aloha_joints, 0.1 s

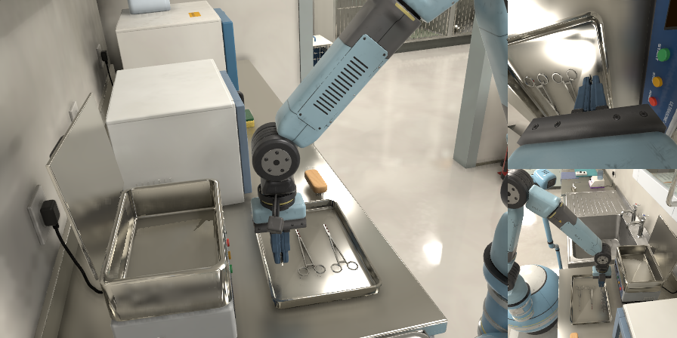R joints -85 18 -4 121 2 41 86, 232 515 49, 0 0 -100, 10 100 0, 4. Camera -457 665 623, 87 -14 -48, -20 -98 -7
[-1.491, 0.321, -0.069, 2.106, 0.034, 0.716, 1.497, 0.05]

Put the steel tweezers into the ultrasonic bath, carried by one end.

[-1.491, 0.287, -0.069, 2.084, 0.028, 0.774, 1.502, 0.00]
